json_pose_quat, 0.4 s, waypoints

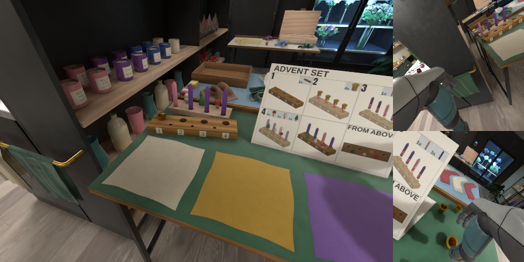R 656 -708 97, 0 0 -100, 94 -33 0, 63, tips 21 16 153, 30 100 155, 6 100 155. L 409 599 154, 0 0 -100, -100 0 0, 119, tips 21 13 152, 30 -130 154, 6 -130 154. Base. Head 4 37. Camera 263 6 448, 80 6 -60, 7 -100 0
{"right": {"position": [0.656, -0.708, 0.097], "rotation": [0.000, -0.816, -0.578, -0.001], "gripper": 0.063, "thumb": [0.021, 0.016, 0.153], "index": [0.030, 0.100, 0.155], "middle": [0.006, 0.100, 0.155]}, "left": {"position": [0.409, 0.599, 0.154], "rotation": [0.000, 0.707, -0.707, 0.000], "gripper": 0.119, "thumb": [0.021, 0.013, 0.152], "index": [0.030, -0.130, 0.154], "middle": [0.006, -0.130, 0.154]}, "base": [0.000, 0.000, 0.000], "head": [0.069, 0.647]}

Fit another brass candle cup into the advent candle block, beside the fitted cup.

{"right": {"position": [0.655, -0.710, 0.092], "gripper": 0.062, "thumb": [0.021, 0.017, 0.153], "index": [0.030, 0.099, 0.155], "middle": [0.005, 0.099, 0.155]}, "head": [0.070, 0.646]}
